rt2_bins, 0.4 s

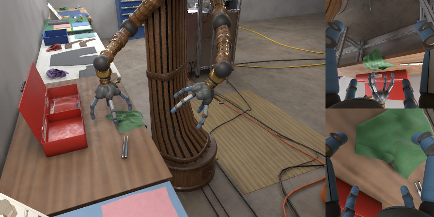R -143 -642 915, 3 2 -100, 75 -66 1, 183, tips 0 -102 179, 101 0 179, 0 101 179, -101 0 179. L 244 -494 943, -53 -20 -82, 79 -46 -40, 195, tips 0 109 179, 110 0 179, 0 -110 179, -110 0 179. Base. Camera 654 -1505 1599, -42 75 -51, 88 47 -3

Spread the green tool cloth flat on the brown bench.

0 139 144 136 130 119 184 15 128 128 128 128 128 128 128 128 128 128 128 128 128 128 128 128 128 128 0 128 128 128 128 128 128 128 128 128 128 128 128 128 128 128
